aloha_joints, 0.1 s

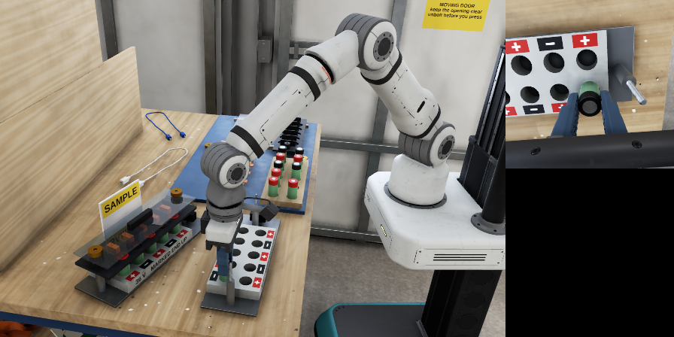R joints -34 41 85 0 55 47, 570 342 66, 0 0 -100, 22 98 0, 25. Torso joints 441. Camera 550 1066 667, -4 -88 -47, -100 3 2
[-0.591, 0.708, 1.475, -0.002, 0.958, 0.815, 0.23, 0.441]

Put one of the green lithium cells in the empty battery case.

[-0.591, 0.709, 1.474, -0.002, 0.958, 0.815, 0.36, 0.441]
